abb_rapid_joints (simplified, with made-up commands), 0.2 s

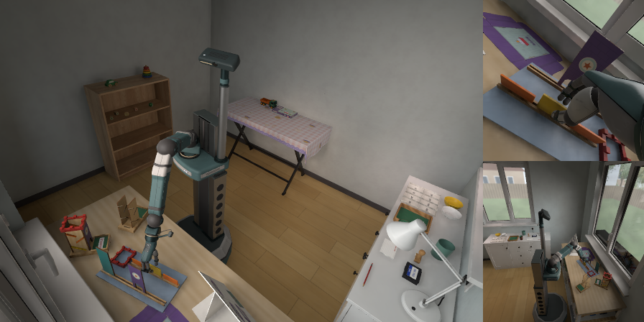R joints -38 63 87 -9 19, 556 422 79, -8 18 -98, 92 40 0, 24, tips 15 27 124, 21 66 125, 4 66 125. Torso joints 704. Base. Camera 831 1226 1284, -59 -58 -56, -74 67 8
MoveAbsJ [-38.1,62.8,87.5,-8.6,18.7], v10, fine, tool0;
g_MoveTo 24.2;
Set_thumb [15.2,27.2,124.2];
Set_index [21.0,66.4,125.5];
Set_middle [4.3,66.3,125.1];
Set_torso [704.3];
Set_base [0.0,0.0,0.0];

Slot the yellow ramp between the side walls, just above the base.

MoveAbsJ [-38.2,63.3,87.2,-9.0,18.8], v20, fine, tool0;
g_MoveTo 24.5;
Set_thumb [15.3,27.0,124.3];
Set_index [21.8,66.9,125.4];
Set_middle [4.3,66.4,125.1];
